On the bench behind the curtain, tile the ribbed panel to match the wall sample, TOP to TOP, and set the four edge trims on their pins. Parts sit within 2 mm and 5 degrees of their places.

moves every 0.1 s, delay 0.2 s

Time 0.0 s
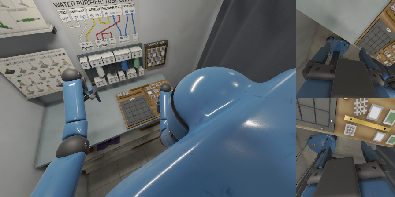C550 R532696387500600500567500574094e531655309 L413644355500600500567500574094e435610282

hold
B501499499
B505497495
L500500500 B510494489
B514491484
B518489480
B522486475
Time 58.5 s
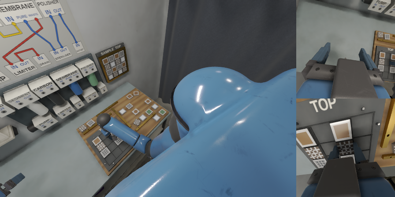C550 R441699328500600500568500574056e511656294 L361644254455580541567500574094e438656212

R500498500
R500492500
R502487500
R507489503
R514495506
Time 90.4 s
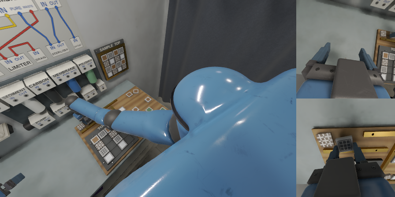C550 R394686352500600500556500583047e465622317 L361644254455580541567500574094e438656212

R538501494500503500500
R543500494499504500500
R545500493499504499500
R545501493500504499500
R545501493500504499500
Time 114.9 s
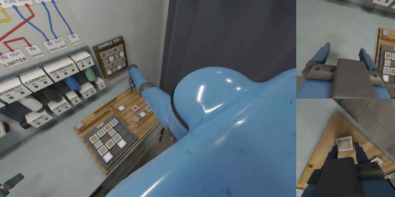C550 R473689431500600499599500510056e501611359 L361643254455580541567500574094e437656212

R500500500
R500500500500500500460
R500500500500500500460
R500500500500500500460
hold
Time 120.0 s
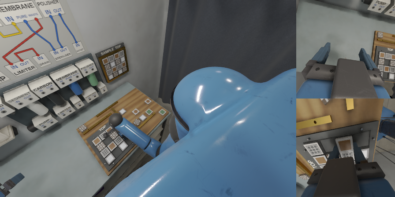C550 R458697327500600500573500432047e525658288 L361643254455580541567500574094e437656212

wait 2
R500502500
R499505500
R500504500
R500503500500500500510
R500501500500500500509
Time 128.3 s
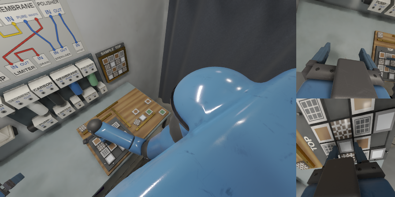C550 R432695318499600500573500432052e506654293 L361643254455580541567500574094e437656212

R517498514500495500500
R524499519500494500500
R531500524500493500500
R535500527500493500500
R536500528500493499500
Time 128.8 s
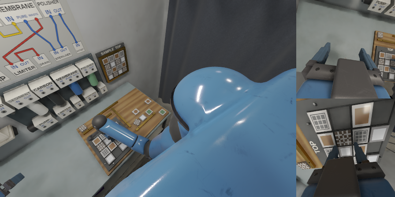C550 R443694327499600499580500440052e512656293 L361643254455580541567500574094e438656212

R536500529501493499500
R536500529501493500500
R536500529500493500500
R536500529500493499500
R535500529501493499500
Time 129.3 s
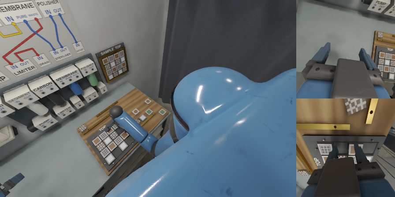C550 R460694341499600499587501450052e521657293 L361643254455580541567500574094e437656212

R532502526501494499500
R528504522500494499500
R521505517500495499500
R514506512501497500500
R508505507501498500500
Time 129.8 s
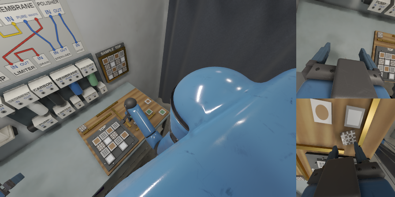C550 R478695355500600499592500461052e523657294 L361643254455580541567500574094e437656212

R505503503
hold
hold
hold
hold
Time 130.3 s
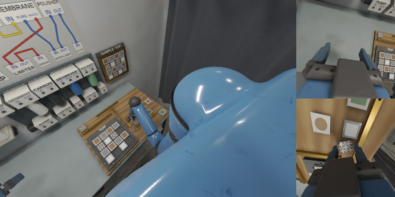C550 R481697358500600500593500464052e524657294 L361643254455580541567500574094e437656212

R500500500
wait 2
R499506500
R499512500
R500511500
R500507500
hold
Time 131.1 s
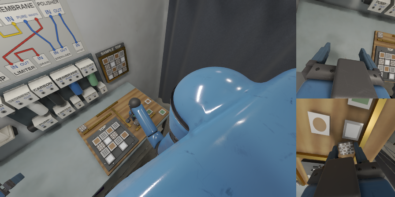C550 R481701358500600500593500464052e524658293 L361643254455580541567500574094e437656212

R500501500
R500500500500500500460
R500500500500500500460
R500499500500500500460
hold
R500499500500500500490
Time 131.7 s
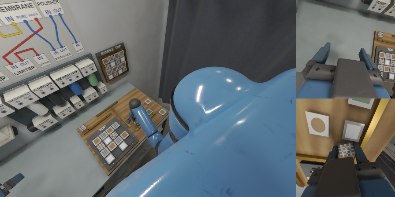C550 R481702358500600500593500464047e525658293 L361643254455580541567500574094e437656212

R500500500500500500490
R500498500500500500490
R501490500
R500482499
R497481493500502500500
R493484486500504500500
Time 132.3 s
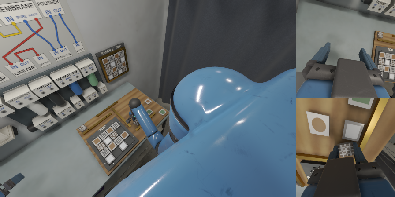C550 R481699358500600500593500464047e524658293 L361643254455580541567500574094e437656212

R488491477500506500500
R484497468500507500500
R480500459499508500500
R477500454499508500500
R476500452500508500500
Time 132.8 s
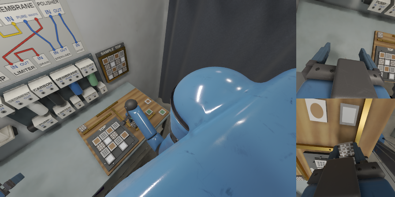C550 R475694346500600500589500454047e527658288 L361643254455580541567500574094e437656212

R475500451500508501500
R475500451499508501500
R476500452499508501500
R478500456499508501500
R481501462499507500500
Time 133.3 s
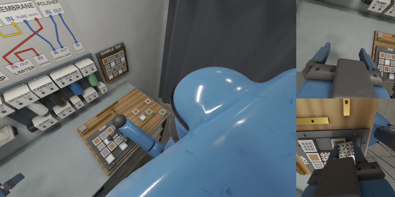C550 R460694317500600501580500440047e530658285 L361643254455580541567500574094e437656212

R485503472499506500500
R489505480499504501500
R493506488499502501500
R497505494
R499503498500501500500
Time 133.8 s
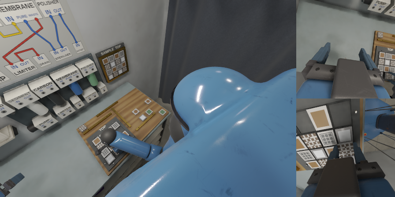C550 R453696302500600500574500433047e528658285 L361643254455580541567500574094e438656212

hold
hold
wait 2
R500500500
R500501501500500500510
R500501501500500500509
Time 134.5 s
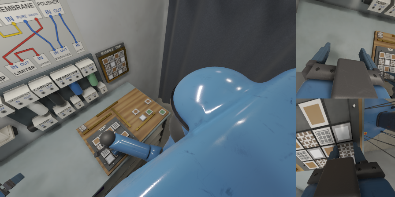C550 R453697302500600500573500432047e528658285 L361643254455580541567500574094e437656212

R500500500
hold
R500499500
R500495500
R501492500500499500500
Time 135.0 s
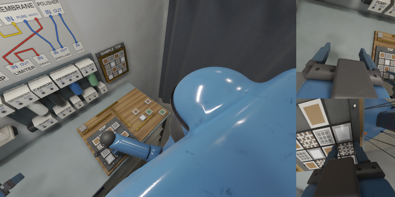C550 R453697302500600500573500432056e528658285 L361643254455580541567500574094e437656212

R503493503500496500500
R505495508500492500500
R508498514500487500500
R511500518500483500500
R514500523500482500500
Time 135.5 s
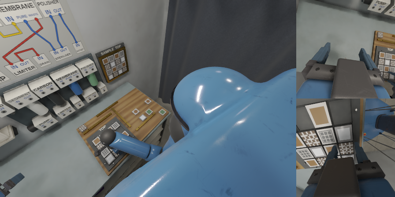C550 R455694305500600500581500441056e529658285 L361643254455580541567500574094e437656212

R517500527500481500500
R518500528500481500500
R517499528501482500500
R517499528501482499500
R517500528501481499500
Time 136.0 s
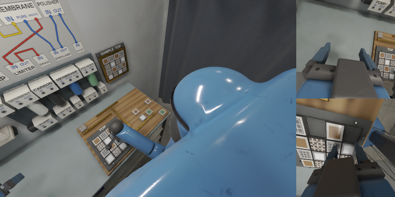C550 R463694318499600499595500470056e531658284 L361643254455580541567500574094e437656212

R517500529501481500500
R517500529500481500500
R517500528500481500500
R517500528501482500500
R517500528501482499500
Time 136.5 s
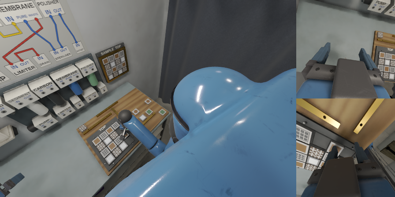C550 R473694336499600499600501510056e530658285 L361643254455580541567500574094e437656212

R518499528501481499500
R517499528501481500500
R517500528500481500500
R517500528500481499500
R517500528501482499500
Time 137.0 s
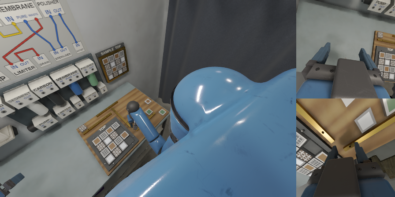C550 R481694350499600500591501541056e527658289 L361643254455580541567500574094e437656212

R515502525501483500500
R513503522500484500500
R510505516500486500500
R507506511501490500500
R504505506501495499500
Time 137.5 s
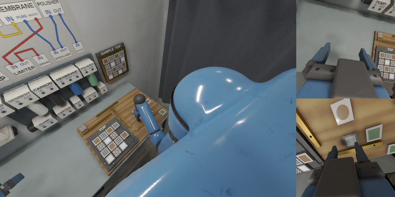C550 R490695364500600499573501568056e525657296 L361643254455580541567500574094e437656212

R502503503
hold
R500500500500500500500
hold
hold
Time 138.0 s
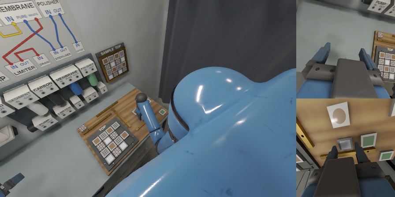C550 R491697366500600500568500573056e525657296 L361643254455580541567500574094e437656212

hold
R500505500
R500511501
R500511500
R500507500
R500504500
hold
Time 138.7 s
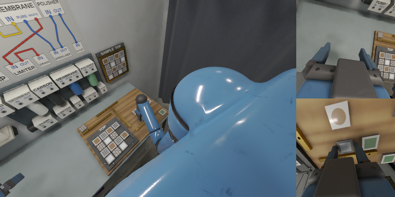C550 R491701367500600500568500573056e525657296 L361643254455580541567500574094e437656212

hold
R500499500500500501460
R500499500500500500460
R500500500500500500460
hold
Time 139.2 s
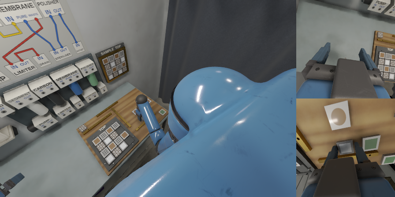C550 R491702367500600500568500573056e525657296 L361643254455580541567500574094e437656212

R500500500500500500490
R500500500500500500490
R500499500500500500490
R500490500
R499482499
R494481496
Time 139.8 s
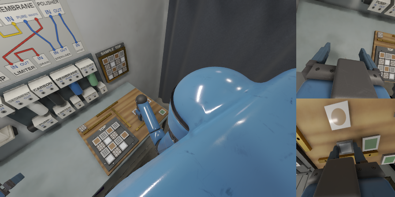C550 R491700366500600500568500573047e525657296 L361643254455580541567500574094e437656212

R488484491
R479491485
R471497480
R464499475
R458500471
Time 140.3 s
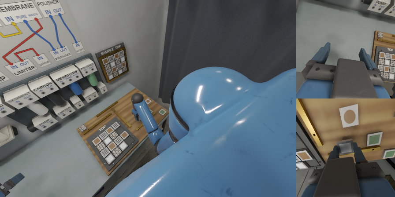C550 R482694360501600500568500573047e523657296 L361643254455580541567500574094e437656212

R456500469
R456500469
R460500472
R466501477
R474503483
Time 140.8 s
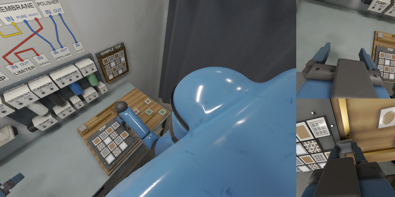C550 R457694343501600500568499573047e518657295 L361643254455580541567500574094e438656212

R482504488
R490505492
R495505496
R498503499
R500501500
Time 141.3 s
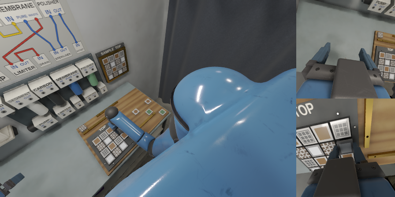C550 R450696337500600500568500573047e515656295 L361643254455580541567500574094e437656212

hold
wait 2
R500500500
R499501500500500500510
R499501500500500500509
hold
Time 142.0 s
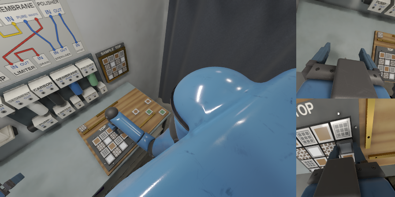C550 R450697338500600500568500573047e515656295 L361643254455580541567500574094e437656212

hold
hold
hold
R501499500
R501495500
R499492500
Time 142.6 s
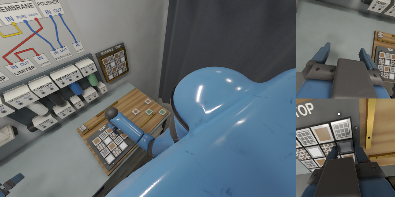C550 R450697338500600500568500573056e515656295 L361643254455580541567500574094e437656212

R493492501500499500500
R486494501
R476493501500499500500
R466490502500498500500
R457487503500498500500
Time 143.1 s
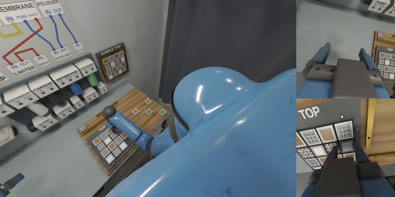C550 R445694338500600500567500574056e509655298 L361643254455580541567500574094e437656212

R451485503500498500500
R449484502
R449484502500498501500
R449484503500498501500
R449484503500498501500
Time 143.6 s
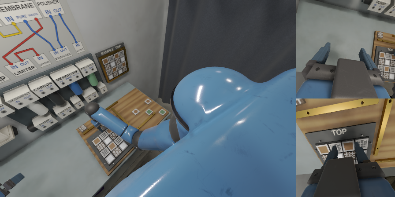C550 R417685339501600500564500577056e487644305 L361643254455580541567500574094e438656212

R449484503500498501500
R449484503500498501500
R454486503
R460488502500498500500
R470490502
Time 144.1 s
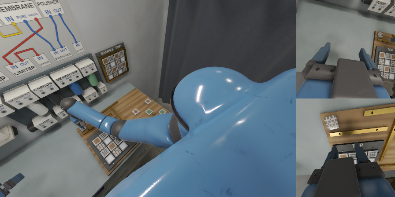C550 R392678340500600500562500579056e463623311 L361643254455580541567500574094e438656212

R480492502
R489496501
R494498500
hold
hold
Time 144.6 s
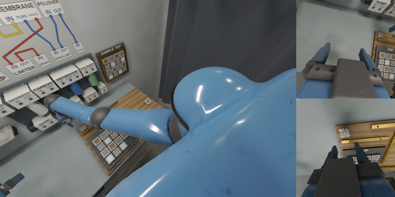C550 R379674341501600499560500580056e453606313 L361643254455580541567500574094e437656212

hold
R500501501 L500501500
R500507500e502511500 L500507500e500507500
R501515500e502521499 L500515500e500516500
R501522500500499500500e501523500 L500522500e501521500
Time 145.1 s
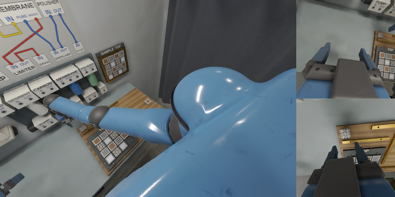C550 R379674341500600500560500580056e453606314 L361643254455580541567500574094e438656212

R499525501e499519500 L500526500e504522498
R499525500e499519500 L500525500e504522499
R500521500e500520500 L500521500e501521500
R500519500e500521500 L500519500e499520500
R501520500e500522500 L501520500e500521500
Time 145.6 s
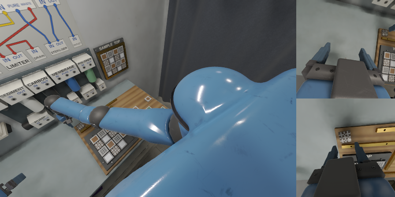C550 R379676341500600500560500580056e453607313 L361645254455580541567500574094e439657212

R500520500e501522500 L501519500e500521500
R500516500e501523499 L500515500e496520501
R500508500e501517499 L500508500e495513502
hold
hold
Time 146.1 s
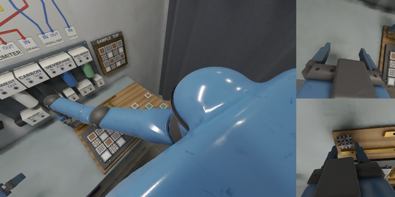C550 R379674341500600500560500580056e453607313 L361643254455580541567500574094e437656212

hold
hold
R500501500
R500506500
R500511499
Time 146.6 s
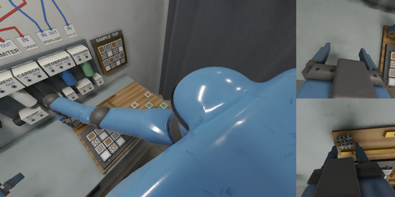C550 R379674341500600500560500580056e453606314 L361643254455580541567500574094e437656212

R501510499
R501507500
R501504500500501500500
hold
hold
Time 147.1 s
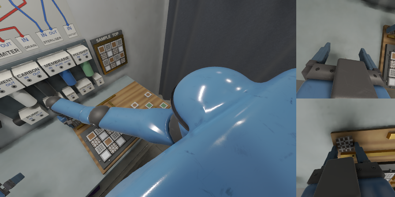C550 R379678341500600500560500580056e453605314 L361643254455580541567500574094e437656212

R500500500500500500460
R500500500500500500460
R500500500500500500460
R500500500500500500460
R500500500500500500490
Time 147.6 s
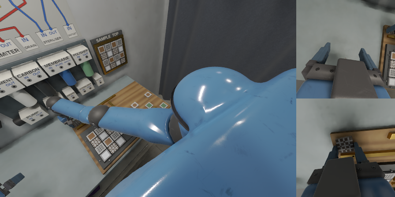C550 R379678341500600500561500580047e452605314 L361643254455580541567500574094e437656212

R500500500500500500490
R500500500500500500490
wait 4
R500498500 L500498500
R500492500e501496499 L500492500e500492500
R500484500e501487499 L500484500e501484500
R501477499e501483499 L500477499e499479500
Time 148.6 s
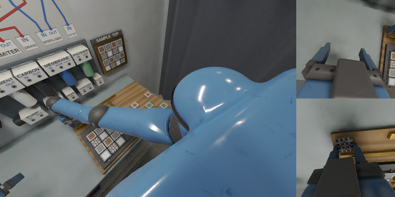C550 R379678341500600500561500580047e453606313 L361642254455580541567500574094e437657212

R501474499e502483499 L501475499e497478501
R501476500e501482500 L500476500e498479501
R500479500e500481500 L500479500e499480500
R500481500e500481500 L500482500e501481500
R500481500e500481500 L500481500e501481500
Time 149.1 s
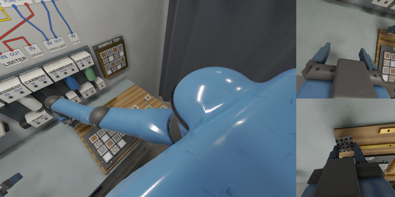C550 R379676341500600500561500580047e453607313 L361641254455580541567500574094e436656213

R500480500e500480500 L501480500e501480500
R500482500e499479500 L501482500e503481499
R500488500e499479500 L501489500e506484498
Re499489500 L500496500e505492498
Le502498499
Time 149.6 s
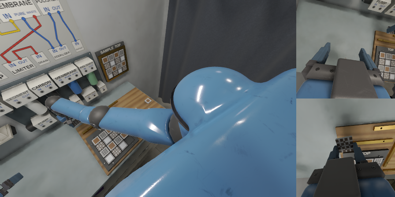C550 R379678341500600500561500580047e453605314 L361642254455580541567500574094e437655212

hold
hold
hold
R507500498
R515502496
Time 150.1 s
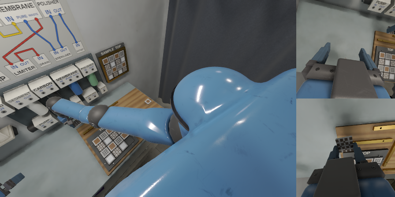C550 R379678341500600500561500580047e453604314 L361643254455580541567500574094e438656212

R524505494500501500500
R532506492
R541508489500501500500
R548509487500502500500
R552510486500502499500
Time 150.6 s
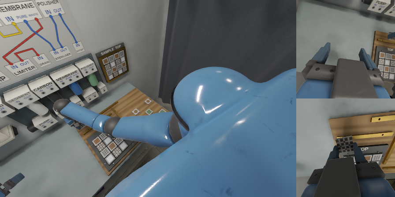C550 R396682337499600500562500579047e468629309 L361643254456580541567500574094e438656212

R552511486
R552511487500502499500
R551511487
R551511487
R551510486499502499500
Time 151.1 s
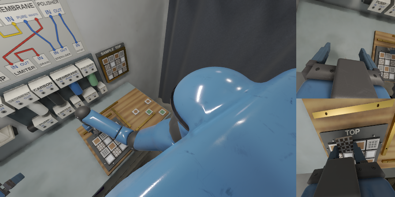C550 R424687330499600500564500577047e493649300 L361643254455580541567500574094e438656212

R551510486
R552510487
R551510487500501500500
R550509487500502500500
R546506488500502499500
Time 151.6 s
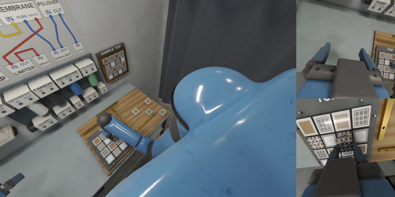C550 R453693322499600500566501575047e519657290 L361643254455580541567500574094e438656212

R540503489
R530503492500501499500
R521505495
R512506497500501500500
R506505498
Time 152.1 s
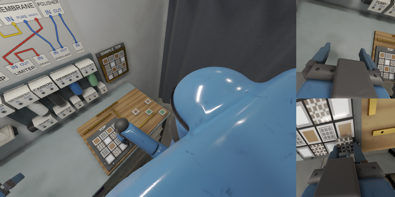C550 R470695318500600500568500574047e537658281 L361643254455580541567500574094e437656212

R503503499
R501501500
hold
hold
hold
R500500500
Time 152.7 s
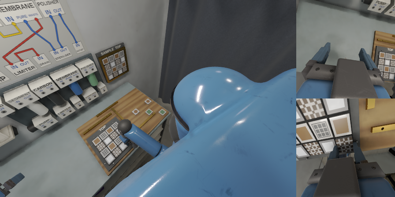C550 R471697318500600500568500573047e539658280 L361643254455580541567500574094e438656212

R500501501500500500510
R500501501500500500509
hold
hold
hold
hold
